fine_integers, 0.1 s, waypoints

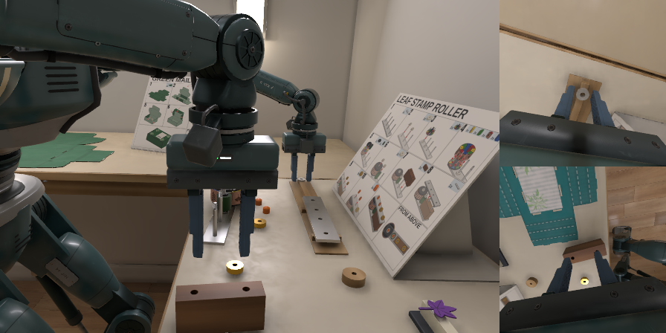R 400 -311 130, 0 0 -100, -100 -6 0, 40. L 602 267 26, 1 -1 -100, 100 4 1, 30. Base. Camera 410 -676 328, 5 96 -28, 100 -4 3
39971,-31130,13001,22862,-21518,-36,4034,60236,26746,2556,21718,22520,73,3022,0,0,0

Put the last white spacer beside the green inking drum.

40037,-31075,12946,22832,-21509,102,4034,60202,26711,2558,21673,22568,62,2722,68,24,-8
